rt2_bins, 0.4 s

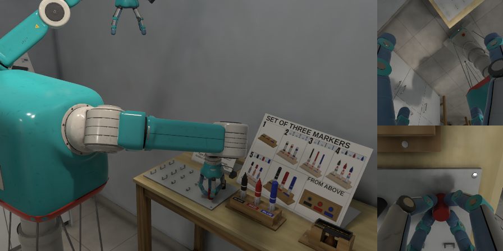R 484 -324 34, 0 -1 -100, -62 78 0, 18, tips 0 -14 124, 16 0 124, 0 17 124, -15 0 124. L 476 51 578, 0 0 -100, 0 -100 0, 126, tips 0 73 123, 73 0 123, 0 -73 123, -73 0 123. Base. Camera -488 -851 751, 77 51 -38, 56 -83 3

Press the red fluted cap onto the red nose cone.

0 128 128 128 128 128 128 255 128 146 117 106 128 112 128 103 111 152 128 111 128 128 128 128 128 128 0 128 128 128 128 128 128 128 128 128 128 128 128 128 128 128
